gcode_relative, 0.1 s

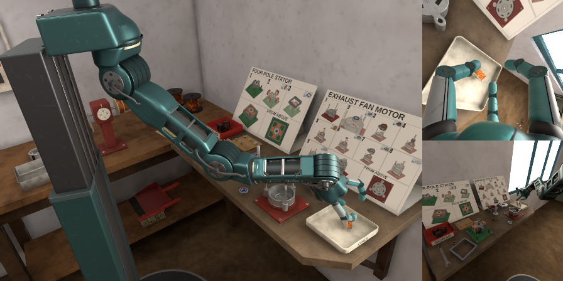R 650 -215 84, 67 -1 -74, 35 -88 33, 51, tips 0 -33 152, 30 17 152, -29 17 152. Base. Camera 170 -848 732, 12 87 -49, 98 -19 -9

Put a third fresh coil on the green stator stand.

G91 G1 X0.4 Y0.0 Z-0.3
